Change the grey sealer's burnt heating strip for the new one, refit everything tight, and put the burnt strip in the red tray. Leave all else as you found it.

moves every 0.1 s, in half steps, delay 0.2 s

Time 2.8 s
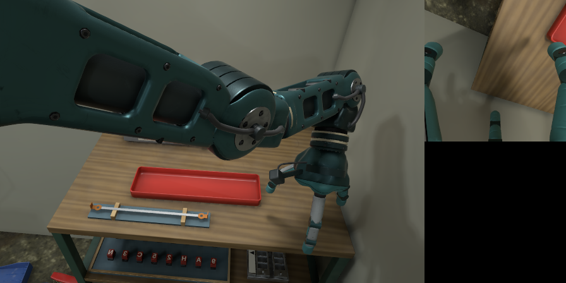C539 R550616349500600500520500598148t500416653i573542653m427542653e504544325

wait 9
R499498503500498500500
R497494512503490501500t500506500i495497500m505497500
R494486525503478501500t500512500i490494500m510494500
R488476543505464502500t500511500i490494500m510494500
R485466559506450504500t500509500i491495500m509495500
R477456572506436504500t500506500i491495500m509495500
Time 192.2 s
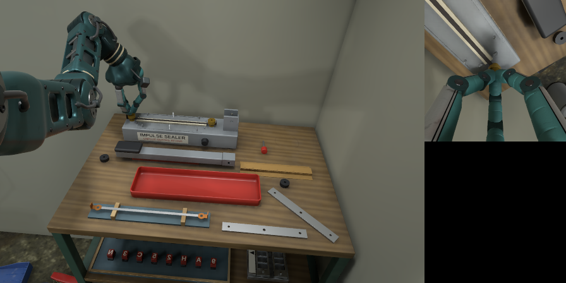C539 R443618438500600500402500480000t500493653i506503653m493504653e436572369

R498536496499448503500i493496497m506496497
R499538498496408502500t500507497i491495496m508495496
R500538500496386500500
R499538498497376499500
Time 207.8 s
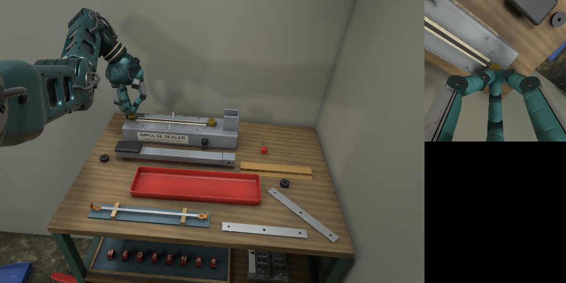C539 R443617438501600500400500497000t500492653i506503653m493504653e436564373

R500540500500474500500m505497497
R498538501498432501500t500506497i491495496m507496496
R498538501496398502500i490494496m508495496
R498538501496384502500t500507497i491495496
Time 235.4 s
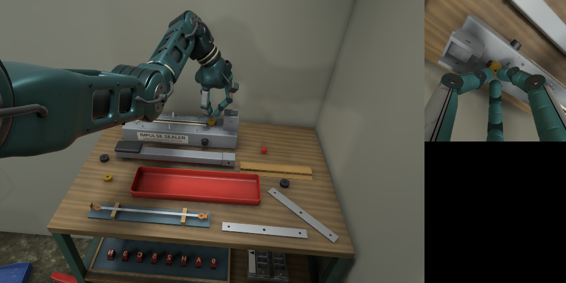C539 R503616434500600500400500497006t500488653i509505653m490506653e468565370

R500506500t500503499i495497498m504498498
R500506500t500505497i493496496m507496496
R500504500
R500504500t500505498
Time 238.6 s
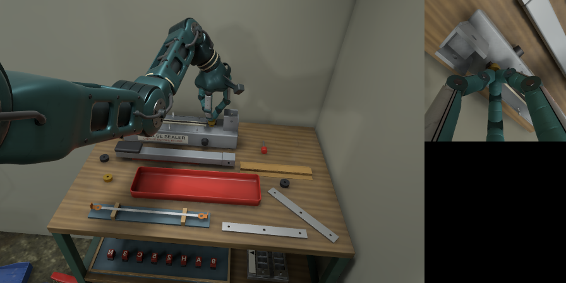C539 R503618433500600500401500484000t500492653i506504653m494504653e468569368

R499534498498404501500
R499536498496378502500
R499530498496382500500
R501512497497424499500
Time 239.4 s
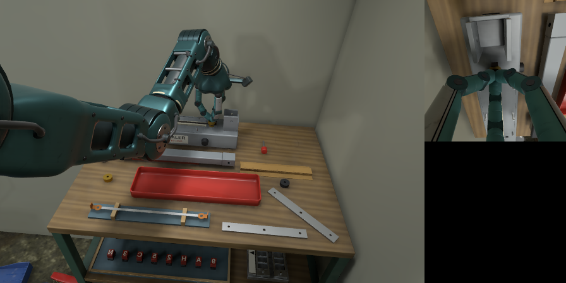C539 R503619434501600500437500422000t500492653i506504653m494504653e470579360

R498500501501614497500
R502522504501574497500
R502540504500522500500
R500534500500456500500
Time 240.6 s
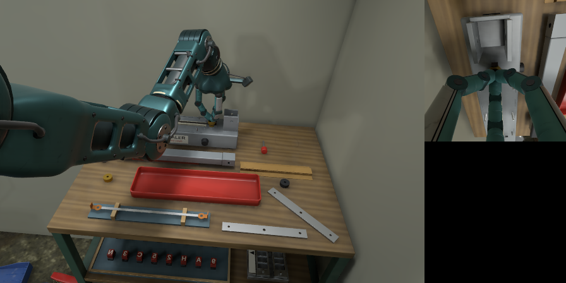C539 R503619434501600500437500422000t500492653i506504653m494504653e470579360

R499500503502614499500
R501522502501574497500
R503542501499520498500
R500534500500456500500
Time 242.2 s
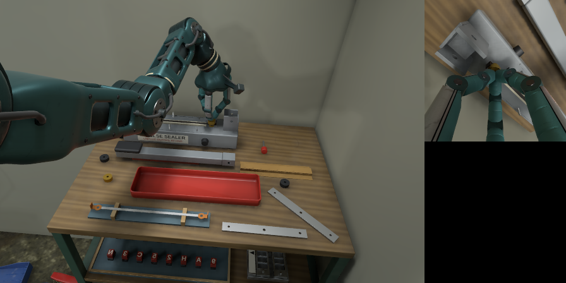C539 R503618433500600500401500484000t500492653i506504653m494504653e468569368

Rt500504498i494496497m506497497
R499502498500500500500
R500524500
R500542500500494500500
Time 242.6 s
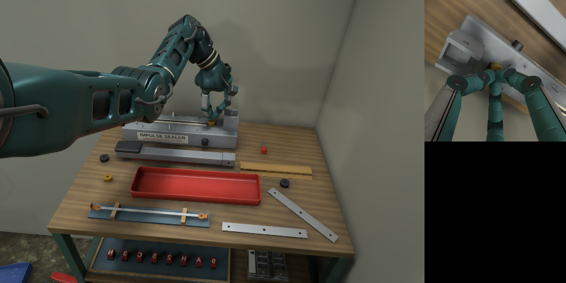C539 R503618434501600500400501497000t500492653i506504653m493504653e468566370

R500536500500452500500m505497497
R499536498498406501500t500506497i491495496m508495496
R500536500496380502500
R500532500496384500500i491495496
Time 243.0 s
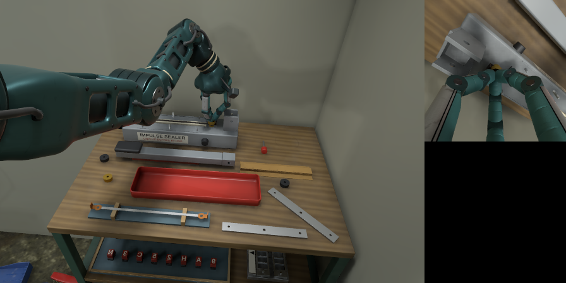C539 R503619434501600501401501485000t500492653i506504652m494504652e468569368

R500512500497424499500
R502492499498476501500
R502488499499542503500
R500490500501594502500
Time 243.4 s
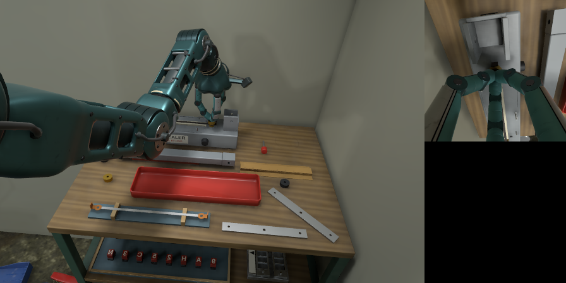C539 R503619434501600501436501423000t500492653i506503653m494504653e470579360

R496494500500618500500
R498500501501614497500
R501520502501574497500
R501540502499522498500
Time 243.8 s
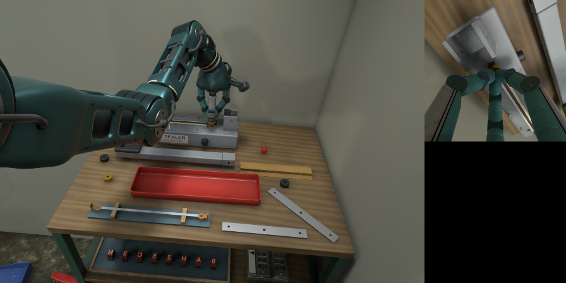C539 R503618434499600500406499465000t500492653i506504653m493504653e468573366

R500536500498456501500t500504498i494497497m506497497
R499536498499406503500m505497497
R499536498496380502500t500506497i492495496m508496496
R499532498496382500500t500507497i491495496
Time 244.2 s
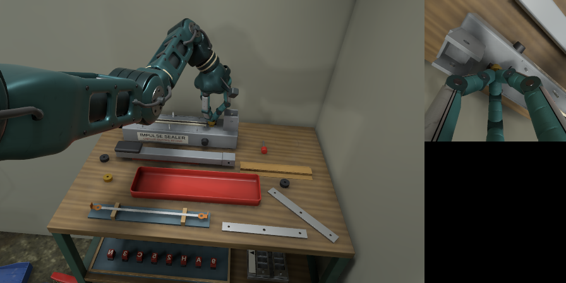C539 R503619434501600501401501485000t500492653i506503653m494504653e468568369

R502512499497422499500
R502492499498476501500
R502488499498542501500
R500490500502592499500i491495495m509495495
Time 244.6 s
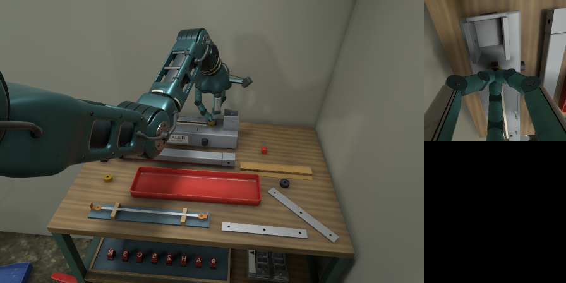C539 R503619434501600500436501423000t500492653i506503653m494504653e470578361

R497494499502618499500
R498500501502616499500
R502520504502574499500
R502542504501520497500
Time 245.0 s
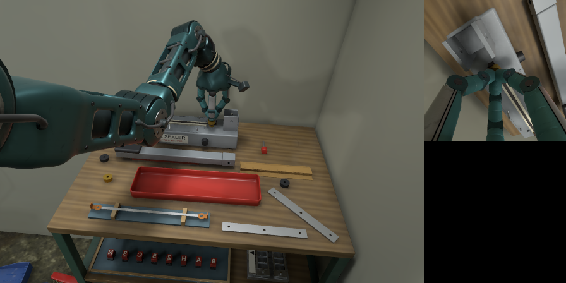C539 R503618433500600500406500465000t500492653i506503653m493504653e468573366

R500536500500456500500
R497536499498406501500
R499536498496380502500
R499532498496382500500
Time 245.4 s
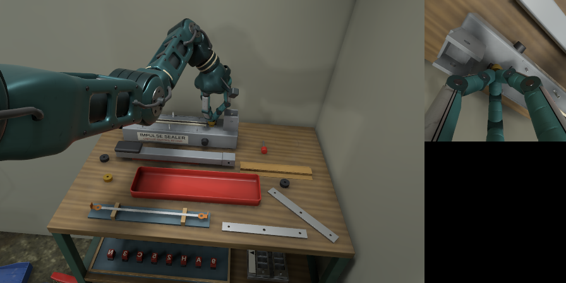C539 R503619434501600502401501485000t500492653i506503652m494504653e468569368

R501512497497422499500
R501492497498476501500
R502488499498542501500
R500490500500592500500
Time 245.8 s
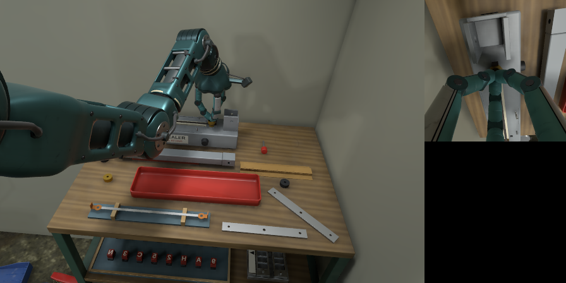C539 R503619434501600501436501423000t500492653i506503653m494504653e470579360

R497494499502616499500
R498500501502614499500
R502522504502574499500
R502540504501522497500
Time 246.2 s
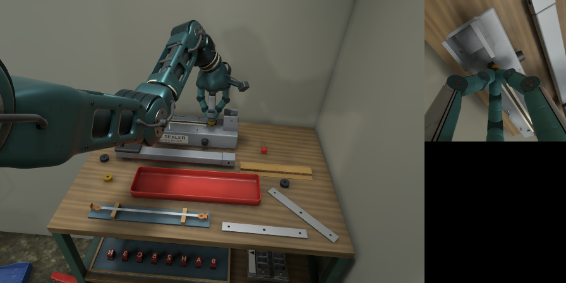C539 R503618433500600500406500466000t500492653i506504653m493504653e468573366

R500536500500456500500
R499536498496404502500
R499536498496380502500
R499532498496382500500
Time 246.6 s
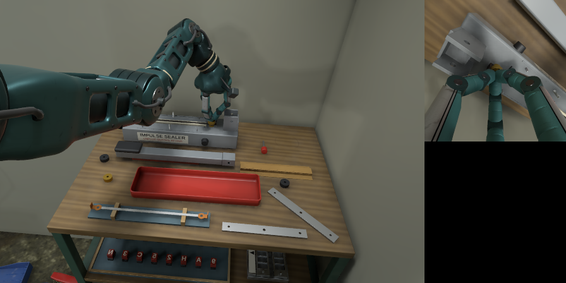C539 R503619434501600502401501485000t500492653i506503652m494504653e468569368

R501512497497422499500
R501492497498476501500
R502488499499542503500
R500490500500592500500
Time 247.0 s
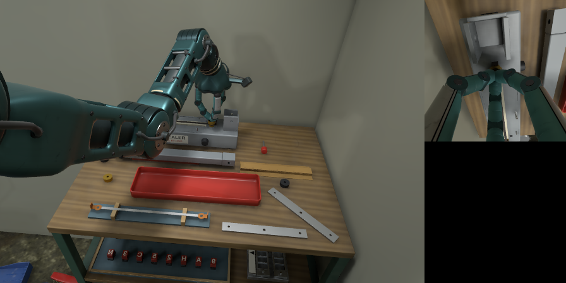C539 R503619434501600500436501423000t500492653i506503653m494504653e470579361

R497494499502618499500
R498500501502614499500
R502522504501574497500
R502540504501520497500
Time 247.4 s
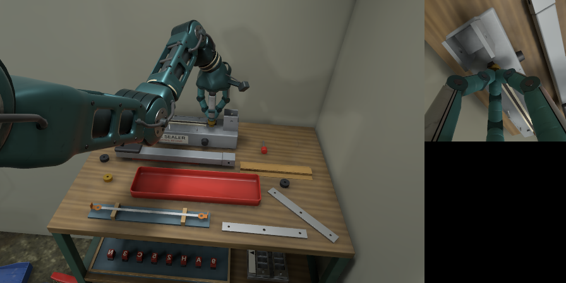C539 R503618433499600500406499466000t500492653i506504653m493504653e468573366

R500536500500456500500
R500536500498406501500
R500536500496380502500
R500532500496382500500
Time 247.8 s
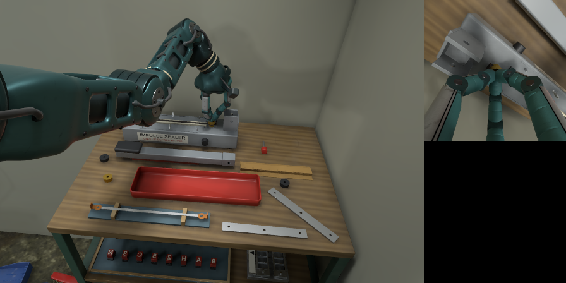C539 R503619434501600502401501485000t500492653i506503652m494504653e468569368

R500512500497424499500
R500492500498476501500
R500488500499540503500
R500490500502592499500
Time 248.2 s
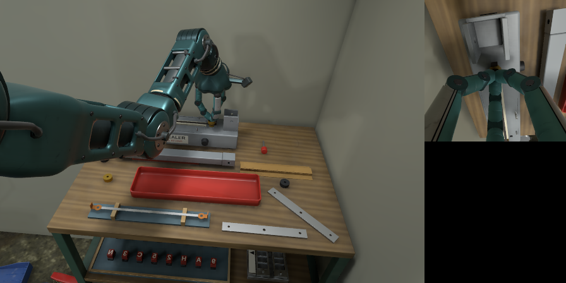C539 R503619434501600500436501423000t500492653i506503653m494504653e470579361

R497494499502618499500
R498500501502614499500
R502520504501574497500
R503542503499522498500
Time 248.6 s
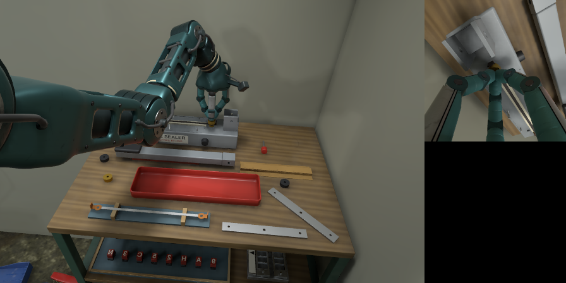C539 R503618434500600500406500466000t500492653i506504653m493504653e468573366

R500536500500456500500
R500536500499406503500
R500536500496380502500
R502532499496382500500
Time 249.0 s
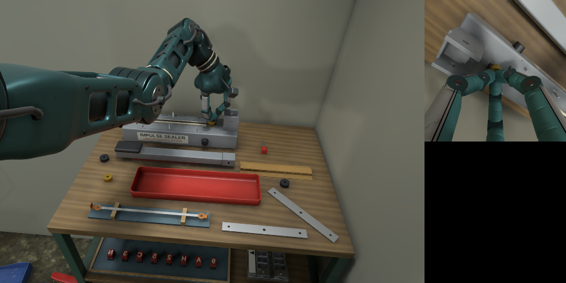C539 R503619434501600501401501485000t500492653i506503653m494504653e468568369

R502512499497422499500
R502492499498476501500
R502488499501542502500
R500490500503592501500
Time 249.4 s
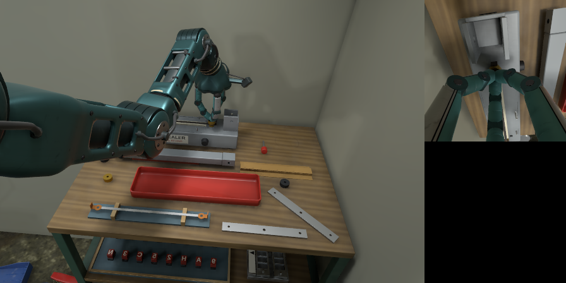C539 R503619434501600500436501423000t500492653i506503653m494504653e470578361

R497494499502616499500
R498496501501614497500
R502498504501574497500
R502500504499530498500
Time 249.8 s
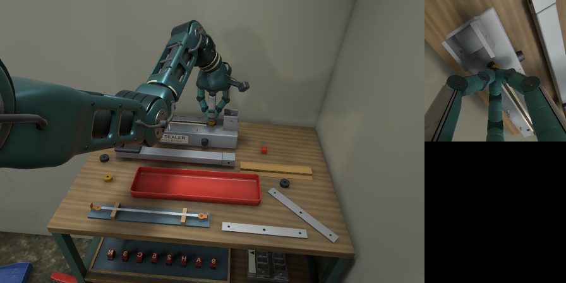C539 R503618433499600500406499465000t500492653i506504653m493504653e468573366

R500500500500506500500
Rt500504498i494496497m506497497
R499500498
R500504500
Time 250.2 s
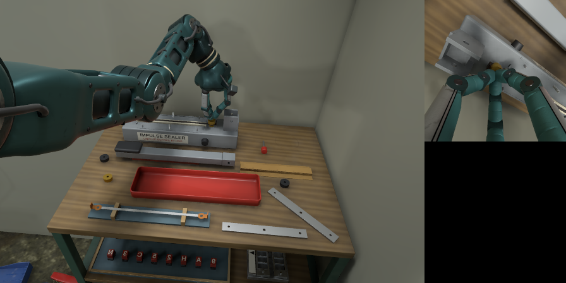C539 R503617434501600500400501499000t500492653i506504653m493504653e467566370

R501526502500498500500t500504498
R501544502500490500500
R500536500499448503500i495497497m505497497
R499536498496404502500t500506496i491495495m508495495
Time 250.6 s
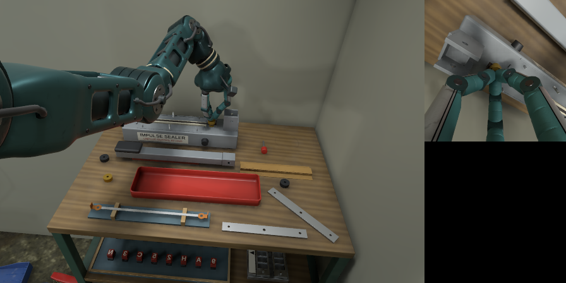C539 R503619434501600500400501498000t500492653i506503653m493504653e467566370

R499536498496382500500t500506497
R499530498496384500500
R501510497498424501500
R502490499498478501500
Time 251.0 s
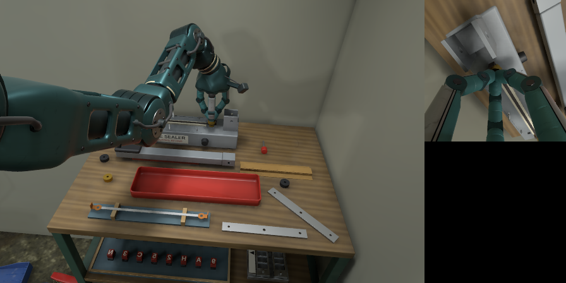C539 R503619434501600501416501445000t500492652i506503652m494504652e468576363

R502488499498542501500t500507497
R498490501500592500500
R497494499502618499500
R498498501502616499500
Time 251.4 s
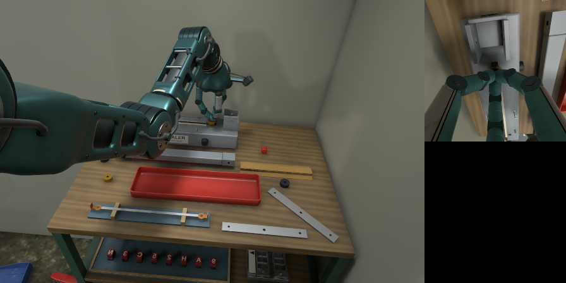C539 R503618434500600500429500430000t500492652i506504653m493504652e470578361

R501522502502576499500
R501542502499522498500
R500534500500454500500
R498534501498404501500
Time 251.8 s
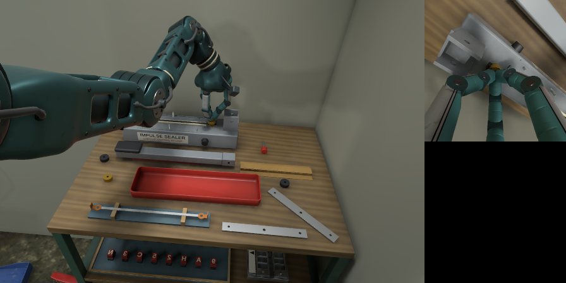C539 R503619434500600501400500495000t500492653i506503653m493504652e468567369

R500534500496380502500
R500530500496382500500
R500510500497424499500
R500492500498476501500
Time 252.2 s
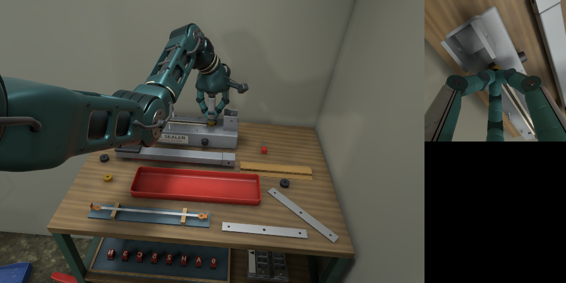C539 R503619434501600501416501446000t500493652i506503652m494504652e469576363

R500488500499542503500t500506497
R500488500501592502500
R497494499502616499500
R498500501501614497500
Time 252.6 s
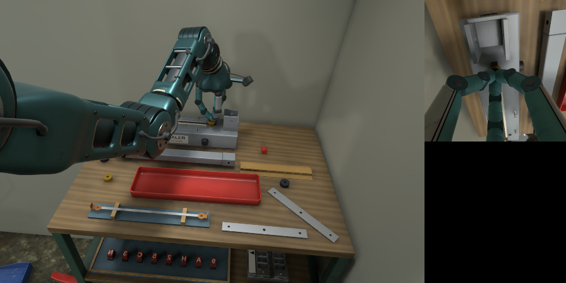C539 R503618434500600499428499430000t500492653i506504653m493504652e470578361

R501522502501574497500
R502540504501522497500
R500534500500456500500
R500534500499404503500
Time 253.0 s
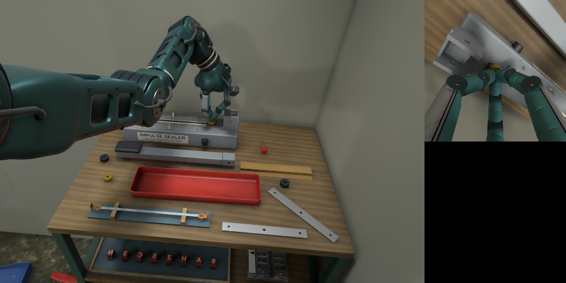C539 R503619434501600500400501495000t500492653i506503653m493504652e468567369

R500534500496380502500
R500530500496384500500
R502510499497424499500
R502492499498474501500
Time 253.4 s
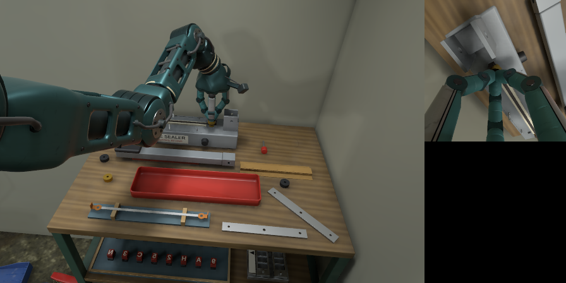C539 R503619434500600501416501446000t500493652i506503652m494504652e469576363

R500488500498540501500
R498488501500592500500
R497494499502618499500
R498500501504614498500
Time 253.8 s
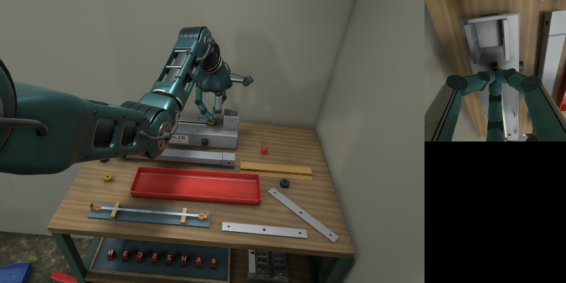C539 R503618434500600499429499430000t500492652i506504653m493504652e470578361

R502522504501574497500
R503540503499522498500
R500534500500456500500
R499534498499406503500
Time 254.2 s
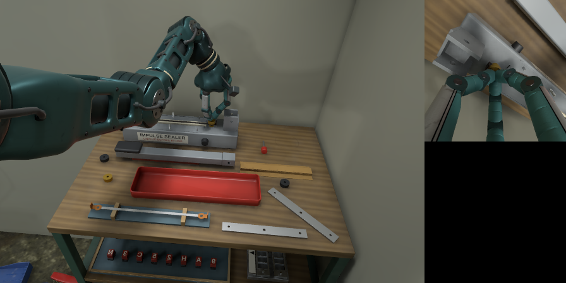C539 R503619434501600500400501495000t500492652i506503652m493504652e467567370

R499534498496380502500
R501530497496382500500
R501510497497424499500
R501492497498476501500
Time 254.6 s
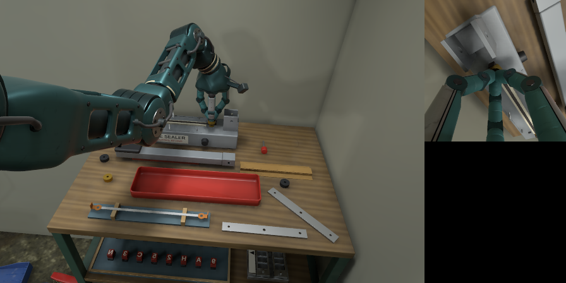C539 R503619434501600501416501446000t500493652i506503652m494504652e469576363

R502488499499540503500
R500488500501592502500
R498494501502618499500
R499500503501614497500
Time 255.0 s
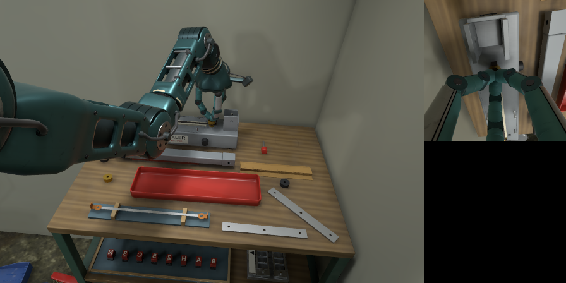C539 R503618434500600499429499430000t500492652i506504653m493504652e470578361

R501522502501574497500
R501540502501522497500
R500536500500456500500
R500534500498404501500
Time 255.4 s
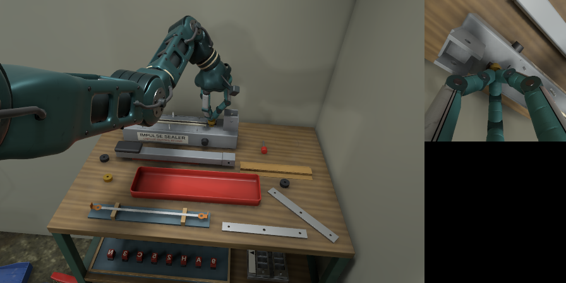C539 R503619434500600500400500495000t500492652i506503653m493504652e468567369

R500534500496380502500
R500530500496382500500
R500510500498422501500
R502492499498476501500
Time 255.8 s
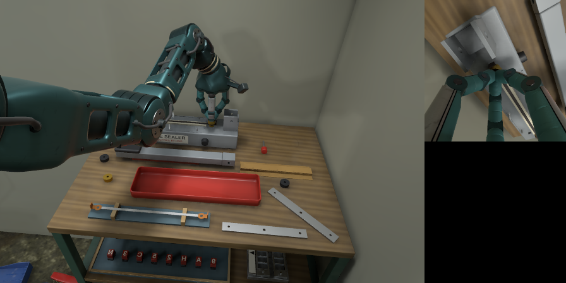C539 R503619434501600501416501446000t500493652i506503652m494504652e468576363

R500488500498542501500
R498488501500592500500
R497494499502618499500
R498500501504614498500
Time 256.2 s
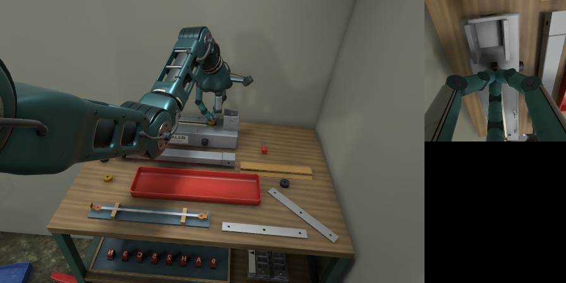C539 R503618434500600499429499430000t500492652i506504653m493504652e470578361

R501522502501574497500
R503540503499522498500
R501534502500456500500
R499534498499404503500
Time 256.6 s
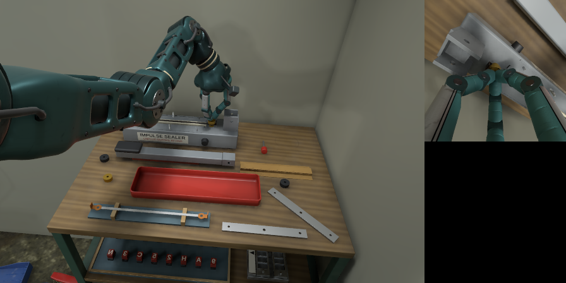C539 R503619434501600500400501495000t500492652i506503653m493504652e467567369

R500534500496380502500
R502530499496382500500
R502510499498422501500
R502492499498476501500
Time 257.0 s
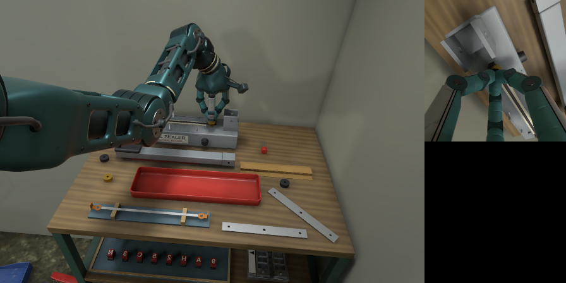C539 R503619434501600501416501446000t500493652i506503652m494504652e469576363

R500488500500542500500
R498488501502592499500
R497494499502618499500
R498496501502614499500
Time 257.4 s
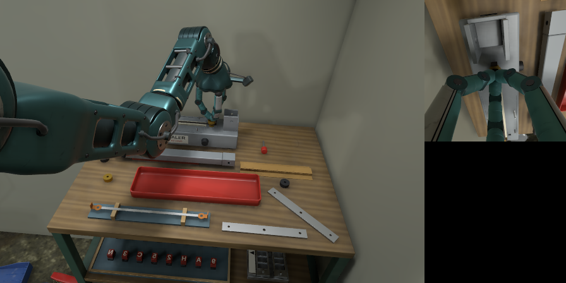C539 R503618434500600499429500430000t500492652i506504653m493504652e470578361

R503498503501574497500
R503500503501530497500
R500500500500506500500
hold
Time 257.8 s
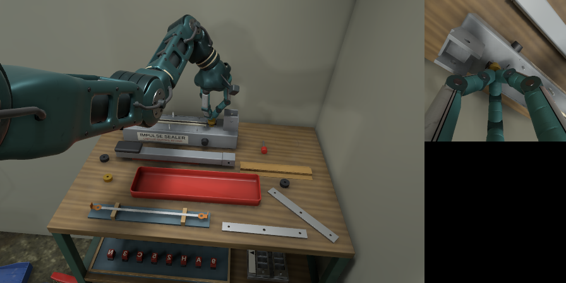C539 R503617434501600500400501495000t500492652i506504653m493504652e468567370

R499504498t500504498i494496497m506497497
R500524500
R501542502500494500500i494497497
R501534502501452502500t500504498
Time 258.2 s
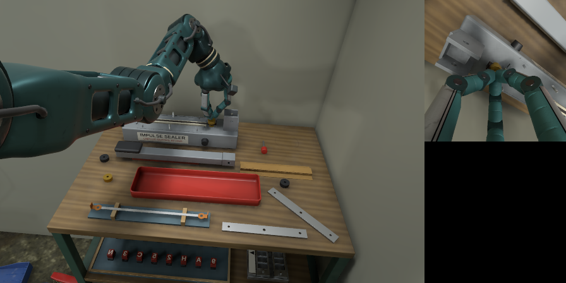C539 R503617434501600500400501497000t500492652i506504653m493504653e467566370

R500534500499406503500t500506497i491495496m508495496
R500534500496382500500
R500530500496384500500
R500510500497424499500
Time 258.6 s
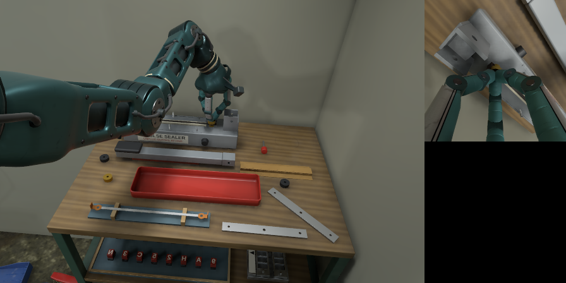C539 R503619434500600502406501465000t500492652i506503652m493504652e468573366

R502492499498476501500
R500488500498542501500
R500488500500594500500i491495495
R497494499502618499500m509495495
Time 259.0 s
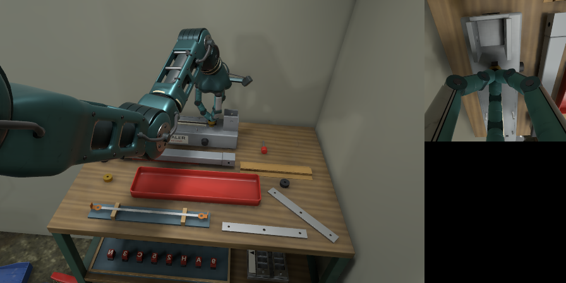C539 R503619434500600500437500423000t500492652i506503653m493504653e470579361

R498500501502616499500
R501522502501574497500
R501540502501520497500t500507497
R500534500500456500500t500504498i494497497m506497497
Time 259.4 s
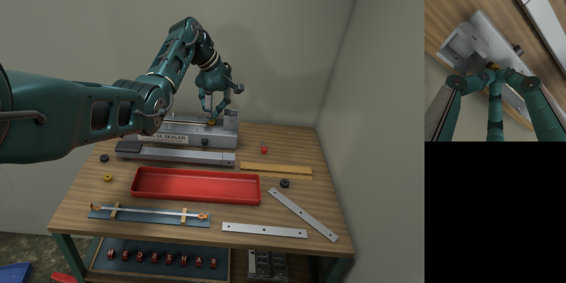C539 R503618434500600500401500486000t500492652i506503653m493504653e468569368

R499534498498406501500t500506498i492496497m507496497
R499536498496380502500t500506497i491495496m508495496
R500530500496382500500
R500512500497422499500
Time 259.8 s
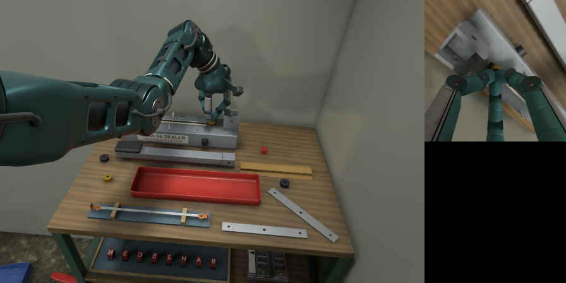C539 R503619434501600502406501466000t500492652i506503652m494504652e468572366

R502492499498476501500
R502488499499542503500
R500490500500592500500
R496494500502616499500
